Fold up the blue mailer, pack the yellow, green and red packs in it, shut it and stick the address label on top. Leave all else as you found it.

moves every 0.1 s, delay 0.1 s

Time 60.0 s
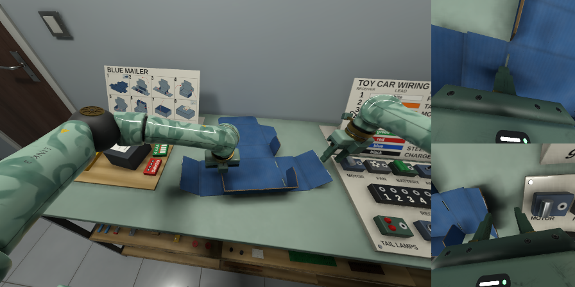C546 R609622341490600499599510506047e618557271 L507630338499598521600500506000e439557313 E508546

R497507502
R498502502500500500496
hold
R499501501500500500496
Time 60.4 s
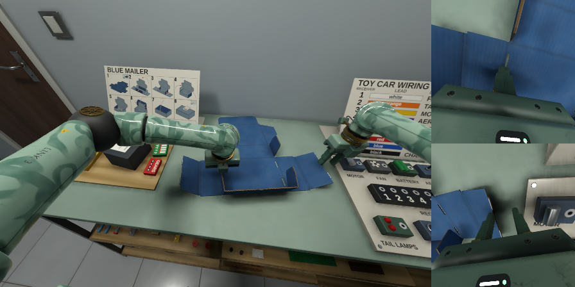C546 R609625341489599499599511506039e618558271 L507630338499598521600500506000e439557313 E508546

hold
R500501501500501500496
hold
R500501502500500500496
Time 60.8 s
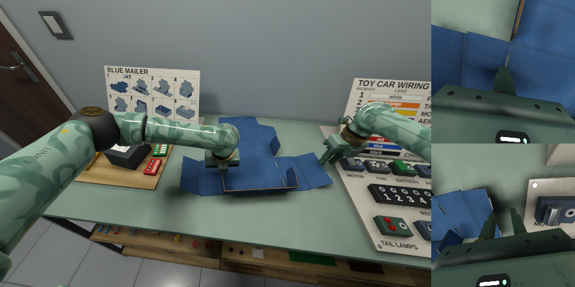C546 R608625341490599499599510506031e618558271 L507630338499598521600500506000e439557313 E508546

hold
R500501501500500500496
hold
R500502501499500500496
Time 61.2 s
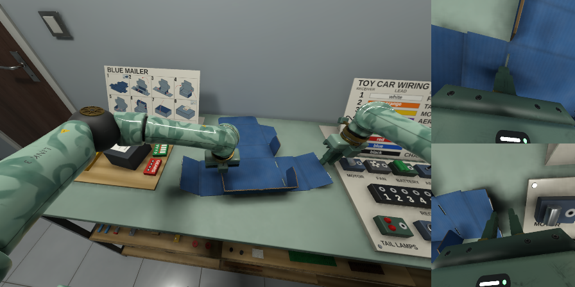C546 R608625341490599500599510506023e618558271 L507630338499598521600500506000e439557313 E508546

hold
R500501501500500500496
hold
R501501501500500500496
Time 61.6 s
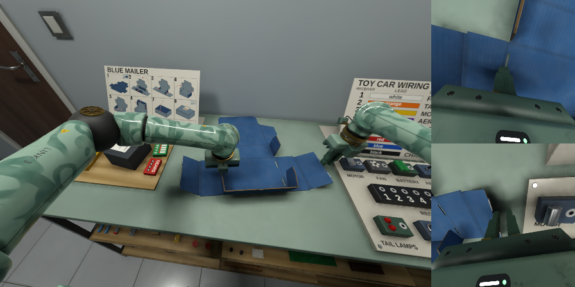C546 R608625341490599499599510506015e617558271 L507630338499598521600500506000e439557313 E508546

hold
R500501501500500500497
hold
R500501501500500500497
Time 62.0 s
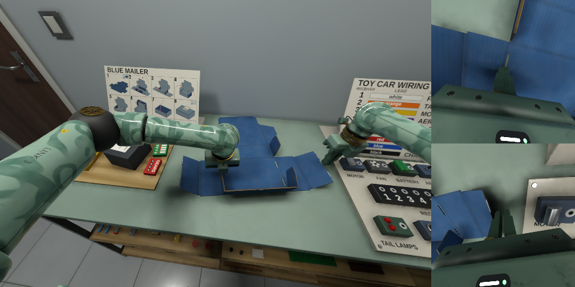C546 R608625341490599499599510506006e618558271 L507630338499598521600500506000e439557313 E508546

hold
R500499501
R501491501
R500480500
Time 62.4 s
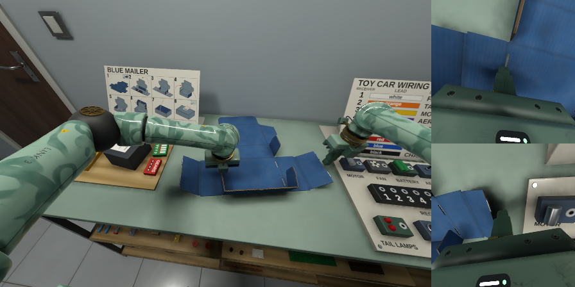C546 R608625341490599500599510506000e618558271 L507630338499598521600500506000e439557313 E508546

R497468498
R492460497500500500524
R477468495501500499500
R462482494502500496533
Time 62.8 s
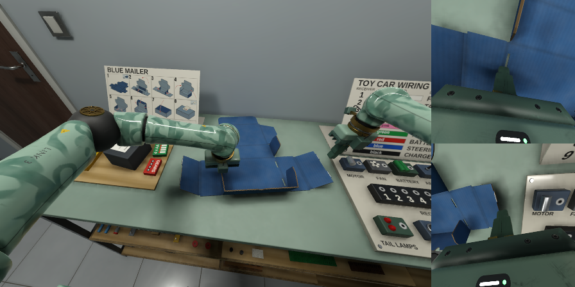C546 R606611340490599500599510506012e621552269 L507630338499598521600500506000e439557314 E508546

R453491494502500495500
R450496494502500496518e494493508 L500512500
R450498494503500497500e492494510
R450500495503500498511e488496514
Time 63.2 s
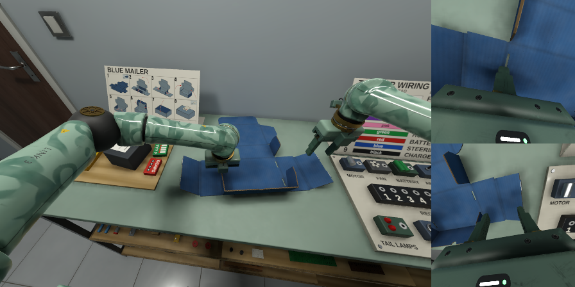C546 R587606337497600505600503506063e620548270 L507630338499598521600500506000e439557314 E508546

R450503498502500499500
R449505501502500500512
R450507502502500501500
R453510501502500501500 L500511501
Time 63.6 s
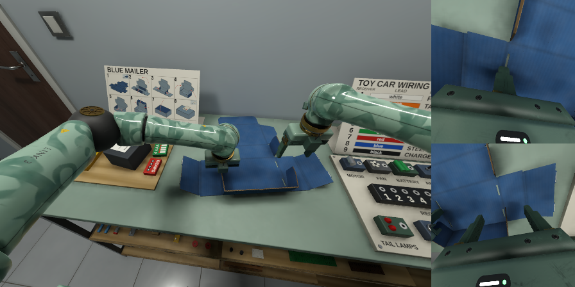C546 R565606336500600509600499505086e613547278 L507630338499598521600500506000e439557313 E508546

R467521501502499501500 L500503503
R483531501 L500491508500500500507
R494536501 L500472515500500500500
R499537500 L499457517498500500528
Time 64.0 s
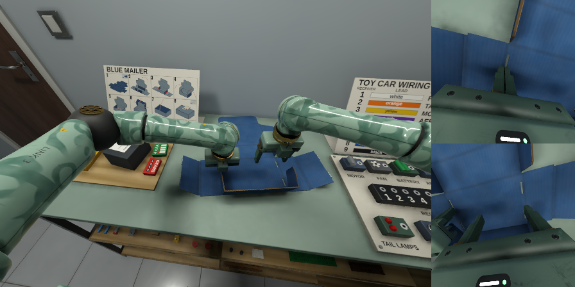C546 R550615336499599512600500506086e605552282 L507629339499598520600500506004e439555313 E508546

R500533499 L498457522491500500500
R500527499 L498464528485500499503
R501518500500501500500 L498476536487500499500
R501510500 L496490540492500500500
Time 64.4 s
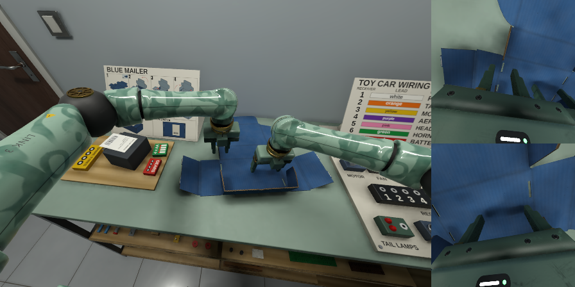C546 R550629336499599512600500506086e603560282 L506611349500600508600500506035e441547314 E508546

R500505499 L497508529
R500506499 L498522515500500500500
R500509499 L499527506
R500511499 L500525502
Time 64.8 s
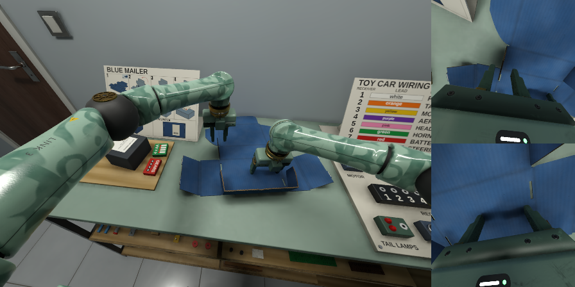C546 R550632336500599512600499506086e602562282 L505613362500600499600500506035e452550313 E508546

L501516501
hold
L500502501500500500500
hold
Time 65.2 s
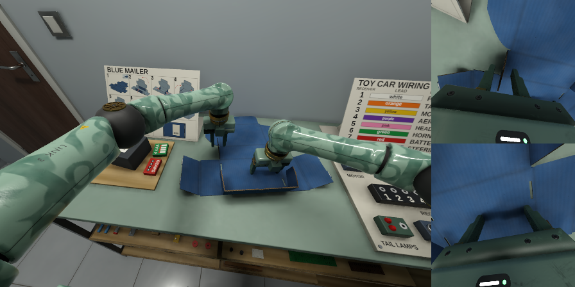C546 R550632337501599512600498506086e602562283 L505620362500600500600500506035e453554313 E508546

hold
L501500500500500500465
hold
L500500501
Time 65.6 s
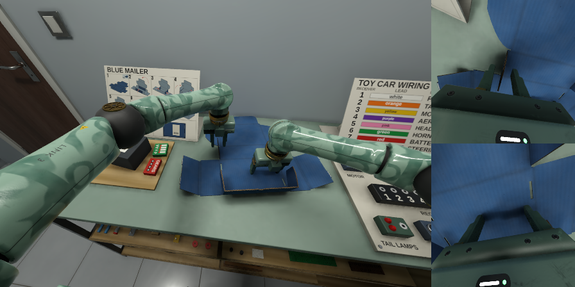C546 R550632337501599512600498506086e602562283 L505620362500600500600500506027e453554313 E508546

hold
hold
hold
L499498499503500501504
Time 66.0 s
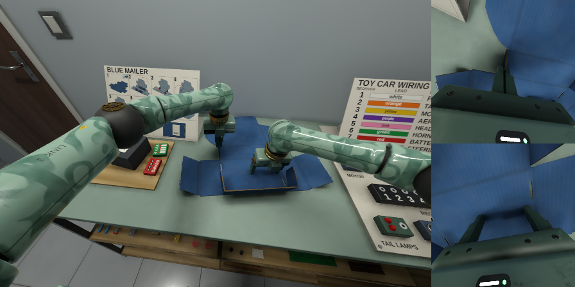C546 R550632337501599512600498506086e602562283 L506620362501600500600499506002e453554313 E508546

L500496495507500502500
L501494489506500502500
L502492484503501501500
L503493479501501500500
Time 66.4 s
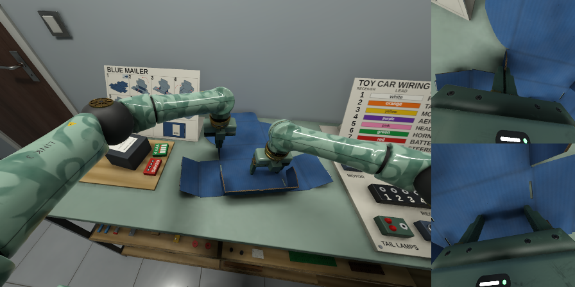C546 R550632336501599512600499506086e602562283 L505618359499599510600501507003e448552314 E508546

L505495475500501499500
L506498474500502499500
L507501474500503499504
R500500501500500501500 L501500509499500500500
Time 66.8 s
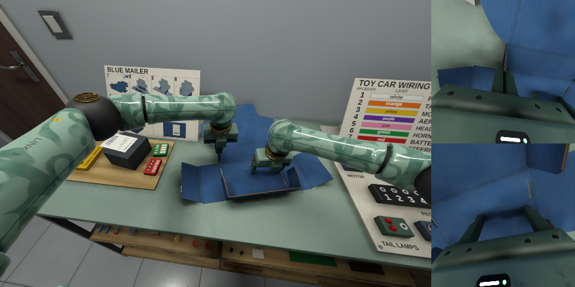C546 R550632336501599511600498506087e602562283 L505617351497599515600501508004e442550314 E508546

hold
hold
hold
L500500499501500500504
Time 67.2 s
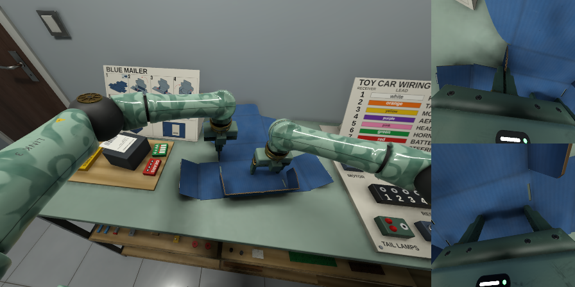C546 R550631336501599511600498506087e602561283 L505617354498599513600501509002e443550314 E508546

R500502499 L500500500501501500505
R500504499
R500506499 L500500499
R500508499 L500500499501500499500
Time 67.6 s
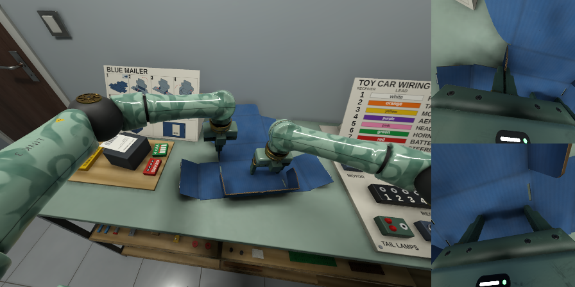C546 R550632336501599511600498506086e602561283 L505617354498599513600501508002e443550314 E508546

R500509500 L500499497504500499500
L500498493508500500500
L501498489510500501500
L502499487510501501500
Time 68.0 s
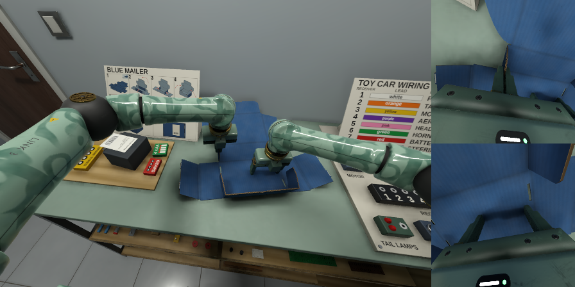C546 R550632336501599511600498507086e602562283 L505617352498597523600500509002e440550314 E508546

L503500485509501500500
L503501483507501500500
L504503482505501500500
L504505481503501500505
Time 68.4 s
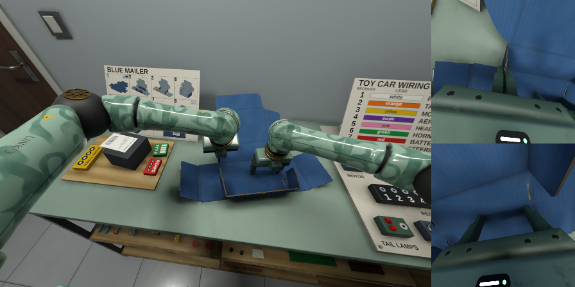C546 R550632336501599511600498507086e602562283 L505617347497592539600500509003e438548314 E508546

L504508482501502500500
L504509484
L503509488
L503507493
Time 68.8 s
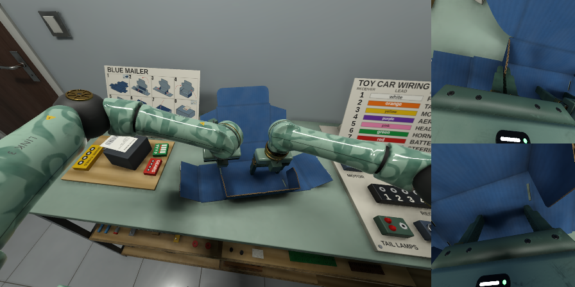C546 R550632336501599511600498507086e602562283 L506618342497590544600499509003e438548315 E508546

hold
L502504497497501500500
hold
hold
L501507491496499500500
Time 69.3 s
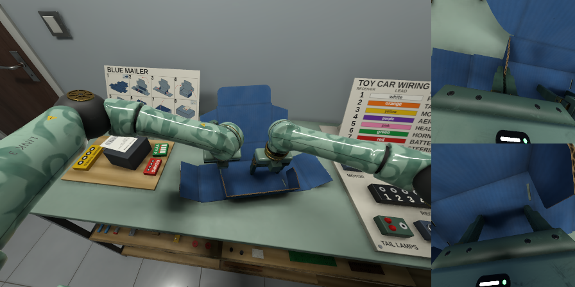C546 R550632336501599511600498507086e602562283 L506619341496590543600500509003e438548315 E508546

L501510485494497499500
L501513483490498499500
L501515485487499499500
L501515488487500498500
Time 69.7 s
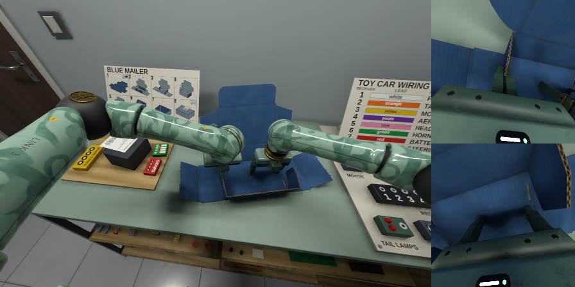C546 R550632336501599511600498507086e601562283 L506621336496593536599500511003e438550314 E508546

L501515491488500498500
L500514494490499499500
L500513497
L499513500
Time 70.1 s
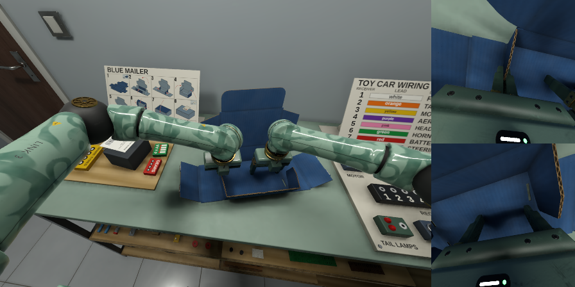C546 R550632336501599511600498507086e602562283 L506625333497597524599500511003e438552314 E508546

L499514501497500499500
L498514503
L498514504
L498514505
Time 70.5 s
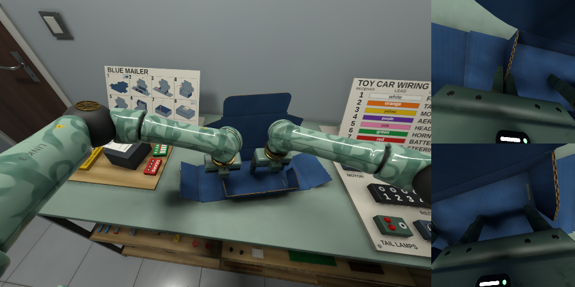C546 R550632337501599512600498506086e601562284 L507628333497597523599500511003e438554314 E508546

L498513504
L498513505
L498515505
hold
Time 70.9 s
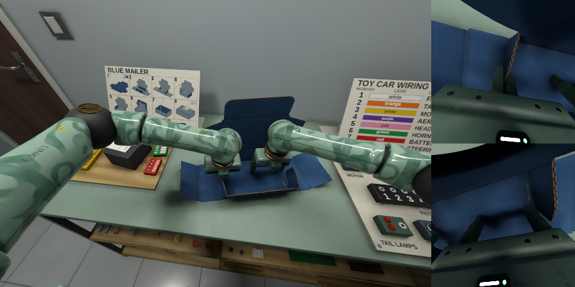C546 R550632337501599512600498506086e602562284 L507629333498597522599500511003e439555314 E508546

hold
R501498499499500501474 L498512503499499500490
R501485498499500501460 L498511502
R501465499500500500460
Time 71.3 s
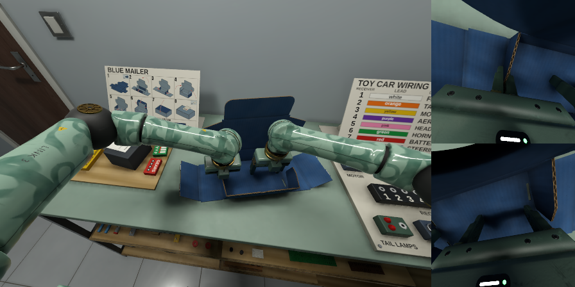C546 R550631336501599511600498506081e602562283 L507629332498597522599500511002e438555314 E508546

R502452498500500500460
R507450498499499500460
R515455498498499500488
R531471498496498500500
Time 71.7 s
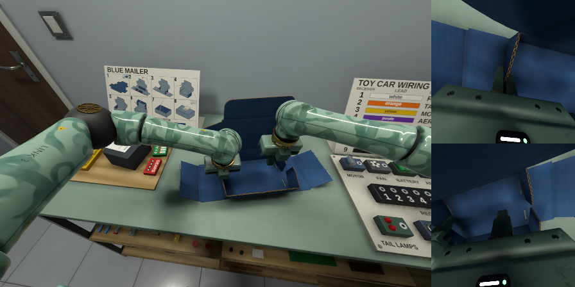C546 R552613335501599512600498506000e606551283 L507629332498597522599500511002e438555314 E508546

R547488497494497500500
R554496497494497500500
R554499498495497500500
R553503502496498501500
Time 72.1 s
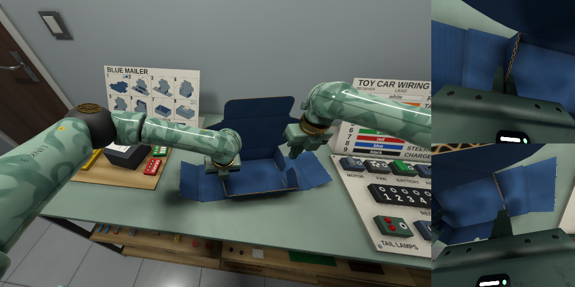C546 R569604333500600505600500510000e616546275 L507629332498597522599500511002e438555314 E508546

R552507507497499501500
R551509512498500501500
R549512516499500502500
R545516516500500502500
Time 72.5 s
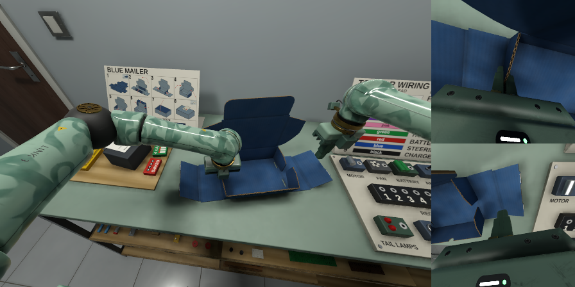C546 R592606335497600500599503512000e622548269 L507629332498597522599500511002e438555314 E508546

R539522515500500502500
R524530513500500503500
R508536510500500503500
R500534508500500502500
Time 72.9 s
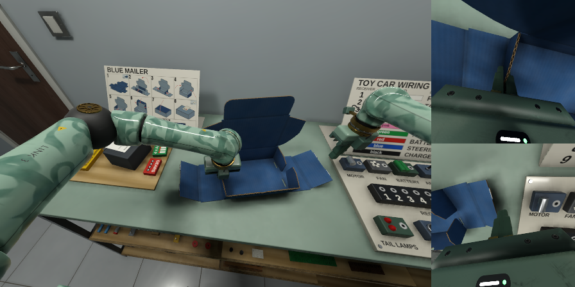C546 R609618341491600499599509512000e618556271 L507629332498597522599500511002e438555314 E508546

R498527506500501501500
R498516504
R498506502501500500500
hold
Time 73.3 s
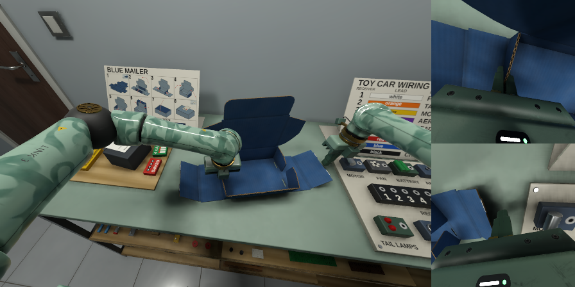C546 R608627342489599499599511512000e616559272 L507629332498597522599500511002e438555314 E508546

R500501501500500500500
hold
R498501502
R489501502499500504500
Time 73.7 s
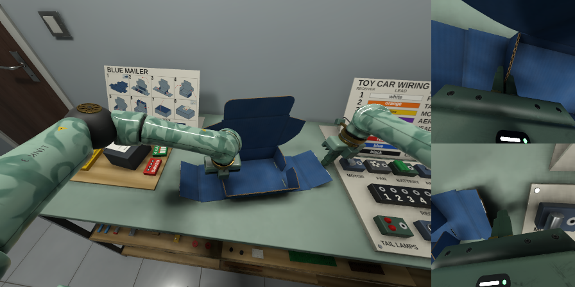C546 R608627342489599499599511512000e616559272 L507629332498597522599500511002e438555314 E508546

R480501502498500507500
R481499502499500509500
R485496501501500510500
R486497500502500510500 L499510501
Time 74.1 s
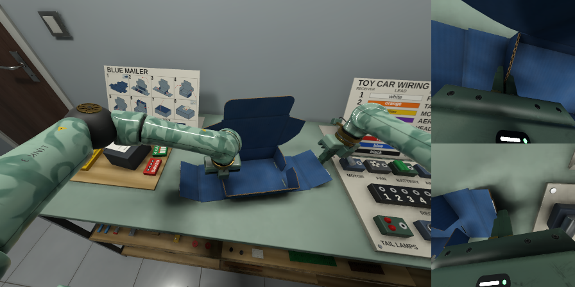C546 R602626343479598499597521512000e615560273 L507629332498597522599500511002e438555314 E508546

R486497499502499510510
R481496499504499511509
R476495498507499513524
R477492498509499511500
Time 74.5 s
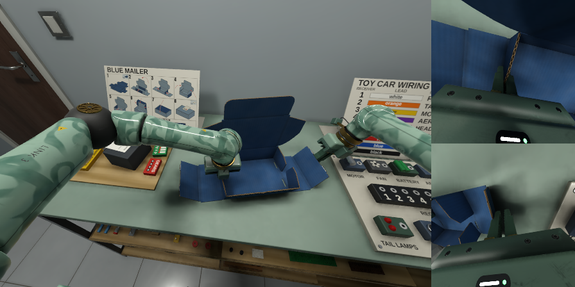C546 R594624342463593504592536514008e617562270 L507629332498597522599500511002e438555314 E508546

R481489499510499508540
R484484501512499504500e514496482
R483483501513499503519 L498511501
R479484501512500502500
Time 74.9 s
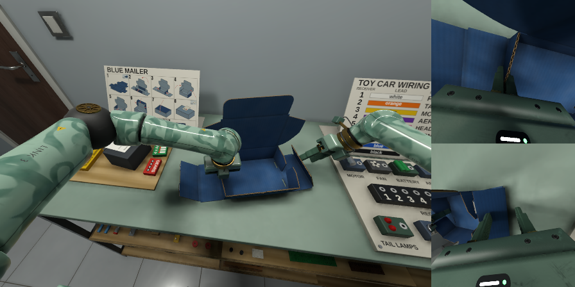C546 R585618342454586521588542523070e624562260 L507629332498598522599499512002e438555314 E508546

R477488500511500502505
R476489500508500502500
R476490499505500501500
R477493499
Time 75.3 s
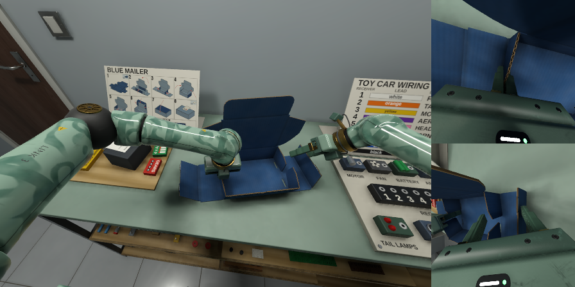C546 R576613341452582531587540528075e626562257 L507629332498597522599499512002e438555314 E508546

R479497499501500501495
R480503498500500500500
R482509498500501498489
R485512498500502496500
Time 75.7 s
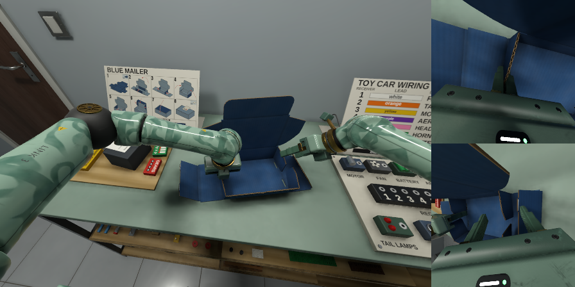C546 R566613340454582533588538528062e625563259 L507629332498597523599500512002e438555314 E508546

R490513498500503494489
R493514498500504491500
R495514498501505488489
R497514498501506488500
